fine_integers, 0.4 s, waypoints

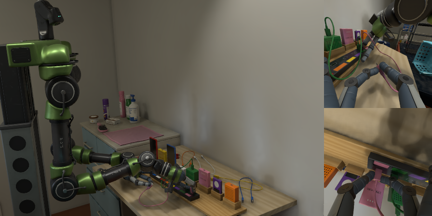R 567 -206 53, 63 15 -76, -56 77 -31, 54, tips 0 -14 145, 12 104 128, -12 10 141. L 405 -98 62, 56 -82 -15, -82 -57 2, 48, tips 0 11 149, 12 -103 128, -12 -5 144. Base. Camera 161 -1550 748, 21 95 -23, 97 -23 -5
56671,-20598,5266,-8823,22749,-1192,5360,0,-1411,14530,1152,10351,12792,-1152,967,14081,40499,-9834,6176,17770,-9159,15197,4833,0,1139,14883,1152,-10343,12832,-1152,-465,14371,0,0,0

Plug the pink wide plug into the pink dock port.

56671,-20563,4297,-8939,22797,-1233,4222,0,-1417,14631,1152,10364,12781,-1151,-1644,12613,40525,-9834,6157,17781,-9154,15183,3311,0,269,14583,1151,-10397,12847,-1151,1296,13360,-6,8,4
